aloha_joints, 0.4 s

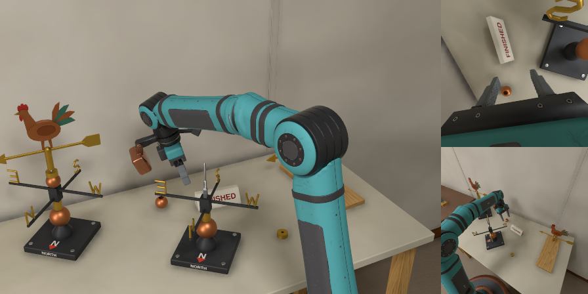R joints 1 9 98 -15 81 -59, 707 -69 142, -14 -25 -96, -88 48 1, 64. Camera -389 770 992, 65 -59 -48, -67 -74 -1
[0.020, 0.158, 1.716, -0.255, 1.411, -1.034, 0.59]

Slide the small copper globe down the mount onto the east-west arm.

[-0.049, 0.281, 1.682, -0.348, 1.287, -1.197, 0.59]
